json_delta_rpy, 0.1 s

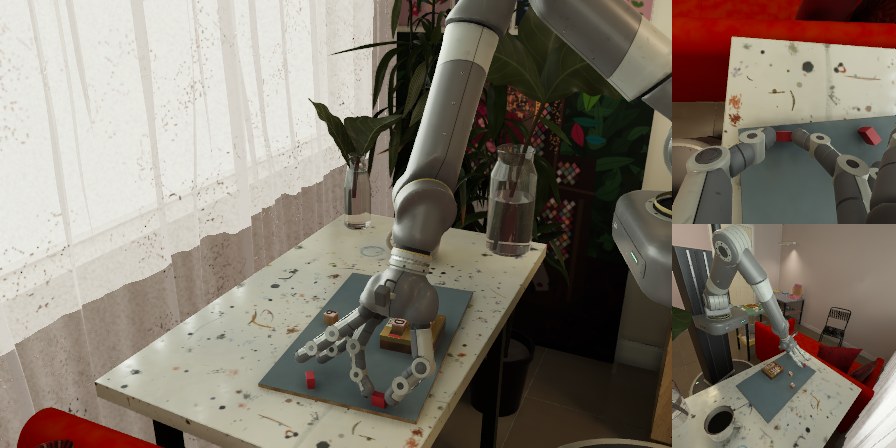R 517 196 39, 18 41 -89, 94 -33 4, 18, tips 0 -22 176, 30 124 157, 0 19 179, -30 119 162. Camera 426 984 615, 18 -91 -37, -98 -18 -2

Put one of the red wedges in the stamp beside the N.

{"arm": {"position": {"x": 0.0, "y": -0.1, "z": 0.5}, "grip": 0.01, "thumb": {"thumb_x": 0.0, "thumb_y": 2.4, "thumb_z": -1.2}, "index": {"index_x": 0.0, "index_y": -3.6, "index_z": 2.8}, "middle": {"middle_x": 0.0, "middle_y": -3.8, "middle_z": -1.8}, "ring": {"ring_x": 0.0, "ring_y": -3.0, "ring_z": 3.2}}}
